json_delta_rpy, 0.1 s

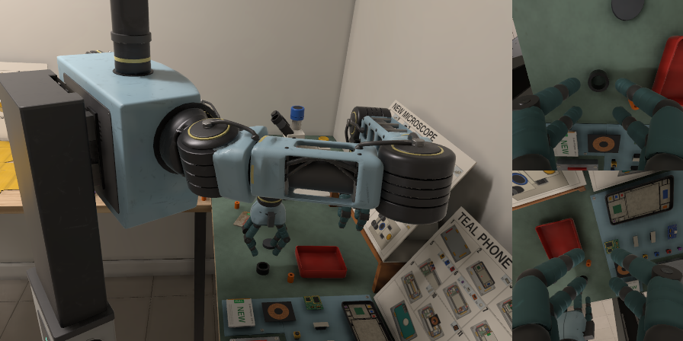R 432 -238 1028, 0 0 -100, -70 -71 0, 27, tips 19 -21 131, 19 22 131, -19 21 131, -19 -22 131. L 341 -68 877, 0 1 -100, 87 -50 -1, 36, tips 18 26 131, 19 -26 131, -19 -26 131, -19 26 131. Base. Camera -235 -712 1530, 57 69 -46, 79 -61 7

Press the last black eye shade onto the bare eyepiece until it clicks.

{}
